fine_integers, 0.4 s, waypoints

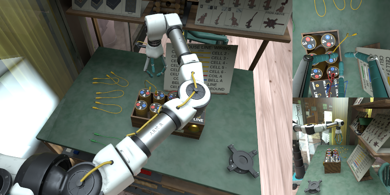R 655 -272 266, 6 1 -100, 79 -62 4, 23, tips 0 -18 200, 15 8 200, -15 9 200. Base. Camera -65 -389 992, 60 14 -78, 19 -98 -3
65517,-27168,26604,28080,13647,833,2250,0,-1791,19995,1536,850,19973,-1519,868,19971,0,0,0

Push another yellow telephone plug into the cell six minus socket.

72285,-24474,25870,31342,1827,2382,2250,0,-1814,19927,1546,855,19975,-1553,877,19987,-1,0,0
